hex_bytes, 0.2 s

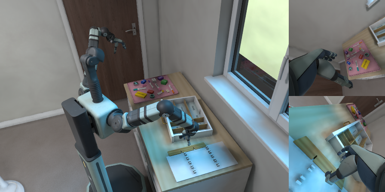R 179 1199 1036, 5 98 -19, -24 20 95, 42, tips 13 2 99, 13 76 99, 5 37 63, -9 34 56. L -258 774 1625, 0 100 0, -77 0 -64, 81, tips 13 10 103, 18 -89 104, 3 -89 105, -11 -90 102. Base. Camera 2025, -5 60 79, 100 9 0

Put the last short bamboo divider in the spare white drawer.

7FD81485080080080090B8038657FC8077AA8088008007F08008007F4800800800800800800000800800800800800800800800800800800800800800800
